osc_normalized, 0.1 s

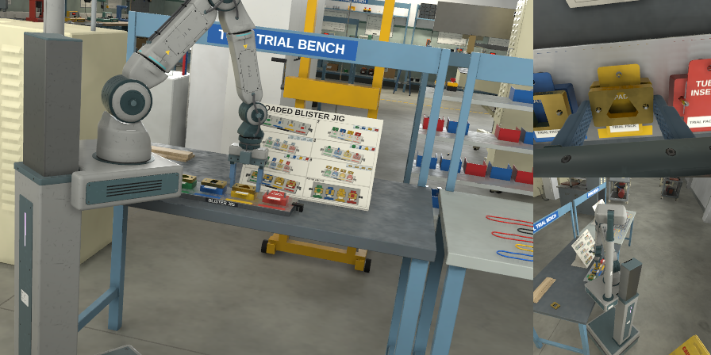R 418 -102 890, 0 0 -100, 58 -82 0, 70. Base. Camera -796 -1470 1423, 66 70 -26, 74 -66 11

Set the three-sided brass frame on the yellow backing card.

[0.000, 0.000, 0.000, 0.000, 0.000, 0.000, -0.09, 0.000, 0.000, 0.000]
